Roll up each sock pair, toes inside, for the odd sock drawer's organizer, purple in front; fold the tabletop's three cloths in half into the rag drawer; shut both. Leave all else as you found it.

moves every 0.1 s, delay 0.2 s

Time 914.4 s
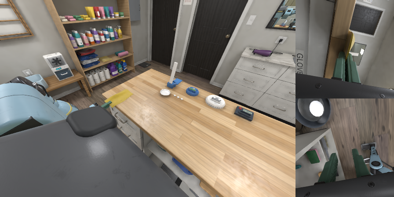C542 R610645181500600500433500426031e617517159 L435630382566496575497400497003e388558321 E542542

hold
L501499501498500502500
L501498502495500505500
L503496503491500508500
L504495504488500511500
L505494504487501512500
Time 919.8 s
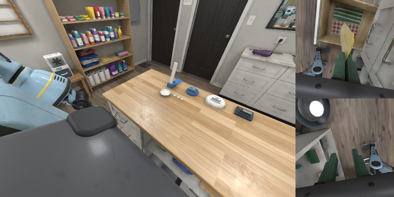C542 R610645181500600500433500426031e617517159 L422641337501600500566500575003e384521313 E542542

L501531482
L500531482
L500531482
L500530482
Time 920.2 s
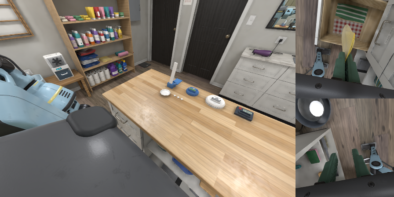C542 R610645181500600500433500426031e617517159 L422656328501600500566499575003e384534317 E542542

L501528483
L501522487
L500516490
L500508495
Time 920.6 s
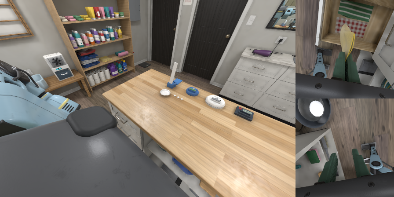C542 R610645181500600500433500426031e617517159 L422668321501600500566499575003e385545320 E542542

hold
hold
L500500500
hold
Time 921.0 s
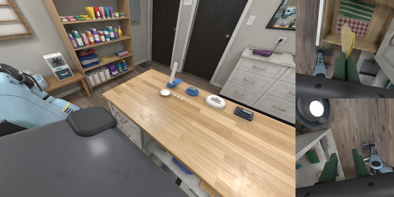C542 R610645181500600500433500426031e617517159 L422670320501600500566499575003e386547320 E542542

R500502499 L499502499
R500507499e501506502 L499506499499500501500e501505502
R499511499e502510503 L499510498e503509503
R498515499499500501500e502514502 L500514499e504512504
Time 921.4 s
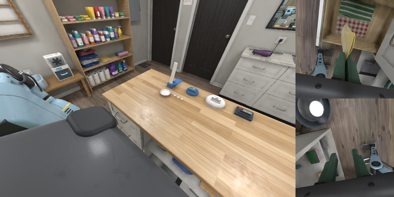C542 R610645181500600500433500426031e617517159 L422670319500600500566500575003e385547320 E542542

R500516500e502517501 L499517500e504514504
R500522499e503522500 L500521499e504519505
R501524501e503524498 L500523500e504521505
R500527500e503528497 L500527500e504525505
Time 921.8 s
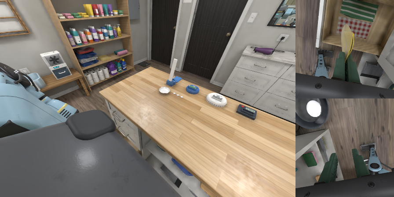C542 R606644177499600499433499425031e615516156 L418669315500600499566501575003e384545318 E542542

R500525500e503526498 L500526500e504524504
R500520500e502520499 L501520501e503519503
R500516500e501516500 L500516501e502515502
R500516500e501516500 L500516500e502516502
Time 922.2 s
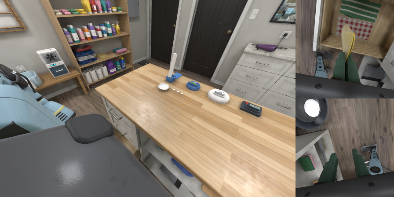C542 R604645174499600499433499426031e614517153 L416670312500600499566500575003e383544317 E542542

R500517500e501517499 L500517500e502517502
R500518500e501518499 L500518500e502517502
R500518500e501518500 L500518500e502517502
R500518501e501519500 L501518500e502518503
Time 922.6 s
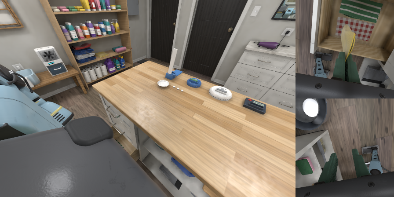C542 R602644172499600499433499425031e612516151 L414669310500600499566501575003e382543316 E542542

R500519501e501519499 L501518500e502518503
R500521500e501521499 L500520500e502520503
R500522500e502522499 L500522501e502521503
R501520500e502521499 L500521501e502520503
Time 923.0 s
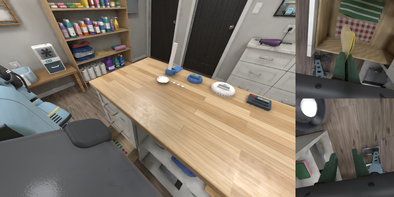C542 R601643171499600499433499426031e611516149 L413668309500600499566501575003e382542316 E542542

R501518500e501518499 L500518500e502518502
R500519500e501519500 L500519500e502519502
R500522500e502522500 L500522500e503521503
R500522501e502523499 L500523500e503522503
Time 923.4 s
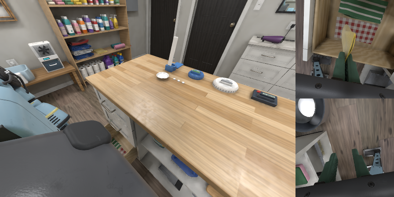C542 R599643169499600499433499426031e611515147 L411668307500600499566500575003e381541315 E542542

R500522500e502522499 L500522500e503521503
R500522500e502522499 L501521500e503521504
R500521500e502521500 L500520500e503520504
R500521500e502521500 L500521500e503520503
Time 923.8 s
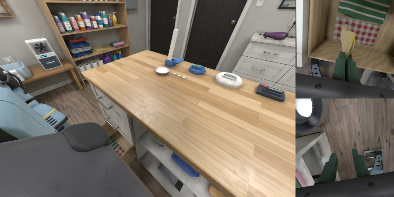C542 R597643167499600499433499426031e610516145 L409668305500600499566500575003e381542314 E542542

R500522500e502522500 L500522500e503522504
R500522500e502522500 L501522500e504521504
R500522500e502522500 L500522500e504521504
R500521501e502521500 L500521500e504520504
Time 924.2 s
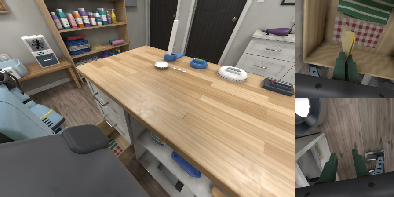C542 R595642164499600499433499426031e608515142 L407667303500600499566500575003e380540313 E542542

R500520501e502520501 L500520501e502519503
R500517500e501517502 L500518501e500517500
R500514500501500499500e500512503 L500514501e499514499
R501510500e500509503 L500510500e499510499
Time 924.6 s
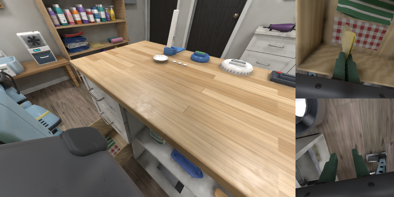C542 R593641162499600499433499426031e607513140 L405666300500600499566500575003e379538312 E542542

R500506500e500505502 L500506499e499506499
R500502500e500502500 L500502500
Re500501499
L500501500500500500500
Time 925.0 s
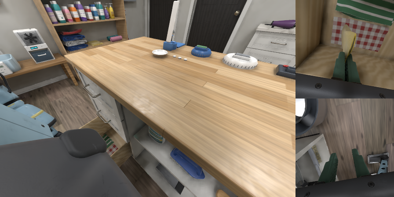C542 R592638161500600500433500426031e605510140 L404663299500600500566500575003e377536310 E542542

hold
hold
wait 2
L500503500
L500506499
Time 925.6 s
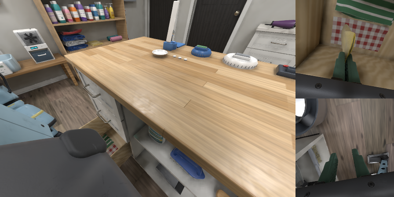C542 R592638161500600500433500426031e605510140 L404663299500600500566500575003e377536310 E542542

L501512498499500502500
L501516498498500503500
L502518498497500502500
L502519499498500502500
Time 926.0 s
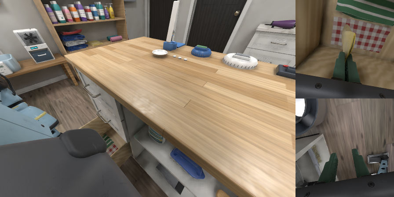C542 R592638161500600500433500426031e605511140 L404667299499600499566502575003e377539311 E542542

L502519499498501503500
L502518499498501503500
L504516501498500502500
L504514503498500502500
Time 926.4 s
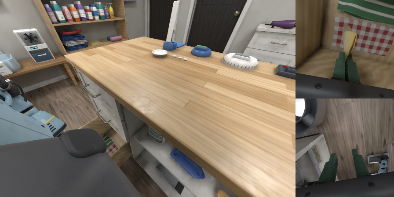C542 R592638161500600500433500426031e605511140 L405676298495600495567507574003e379550312 E542542

L504511505498500502500
L506510506498500501500
L506510506498500501500
L506510506498500502500
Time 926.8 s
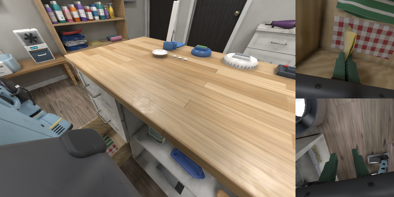C542 R592638161500600500433500426031e605511140 L407681300492599492567511574003e381555313 E542542

L507510508
L507511509
L508512509499500501500
L509512509
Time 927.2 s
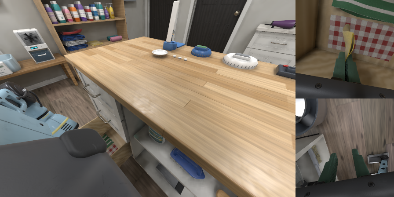C542 R592638161500600500433500426031e605511140 L410685303491599490566514574003e383559314 E542542

L509511509
L508511509
L508512510
L508512510499500501500
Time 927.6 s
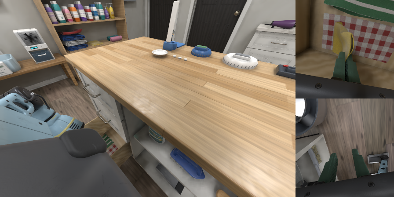C542 R592638161500600500433500426031e605511140 L414691307490599489566515574003e387566314 E542542

L509512510e512512505
L509512510
L509511510
L508511509
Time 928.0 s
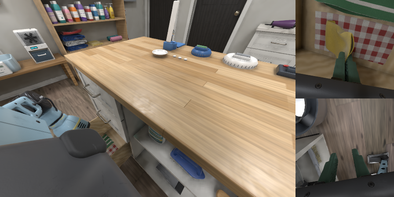C542 R592638160500600500433500426031e605510140 L417696311489599488566516573003e391571316 E542542

L508512510
L509513510
L509512510501500500500
L509512510502500499500
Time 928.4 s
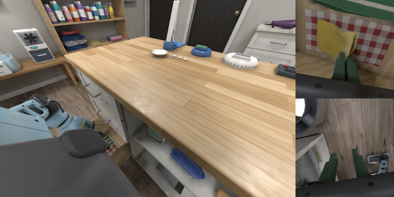C542 R592638161500600500433500426031e605510140 L421700315489599488566516573003e394575316 E542542

L509512510502500498500
L509513510502500498500
L508512510503500498500
L509512509503500498500
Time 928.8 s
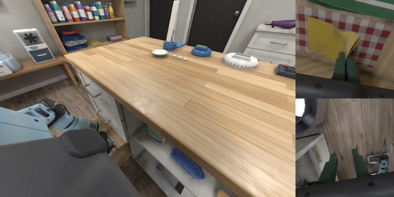C542 R592638161500600500433500426031e605510140 L424706319491599490566513574003e399580316 E542542

L508512510503500498500
L509512509502500498500
L507511508502500498500
L507509508503500498500
